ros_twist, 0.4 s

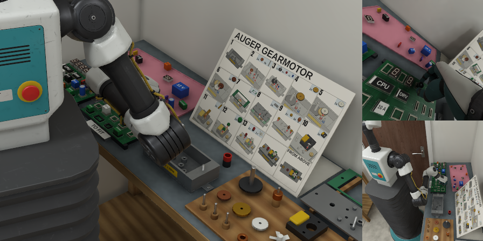R 261 -411 42, 1 1 -100, 27 -96 -1, 7, tips 16 32 124, 16 62 125, 6 44 70, -10 40 62, -22 39 56. Base. Camera -1094 127 1039, 73 -36 -58, -40 -91 6

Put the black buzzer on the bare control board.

twist: {linear: {x: 0.000, y: 0.000, z: -0.017}, angular: {x: 0.00, y: 0.00, z: 0.00}}
gripper: {position: 0.000}
thumb: {thumb_x: 0.000, thumb_y: 0.000, thumb_z: 0.000}
index: {index_x: 0.000, index_y: 0.000, index_z: 0.000}
middle: {middle_x: 0.000, middle_y: 0.000, middle_z: 0.000}
ring: {ring_x: 0.000, ring_y: 0.000, ring_z: 0.000}
little: {little_x: 0.000, little_y: 0.000, little_z: 0.000}
cmd_vel: {linear: {x: 0.000, y: 0.000}, angular: {z: 0.000}}
